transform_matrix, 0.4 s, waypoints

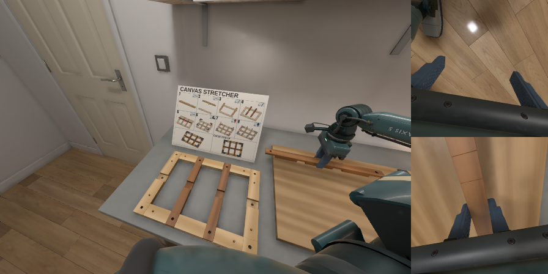R 309 -576 912, 0 -1 -100, 79 -61 0, 29. L 21 369 402, 1 -1 -100, -1 100 -1, 110. Base. Head -20 39. Camera 110 -29 1342, 73 -27 -63, -34 -94 0
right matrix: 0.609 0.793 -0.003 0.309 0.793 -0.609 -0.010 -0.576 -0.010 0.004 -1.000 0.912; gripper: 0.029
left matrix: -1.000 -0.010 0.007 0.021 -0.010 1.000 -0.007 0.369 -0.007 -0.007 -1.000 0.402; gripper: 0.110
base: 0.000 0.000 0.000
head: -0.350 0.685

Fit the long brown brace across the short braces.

right matrix: 0.609 0.793 -0.007 0.320 0.793 -0.609 -0.001 -0.430 -0.005 -0.004 -1.000 0.911; gripper: 0.000
head: -0.347 0.686
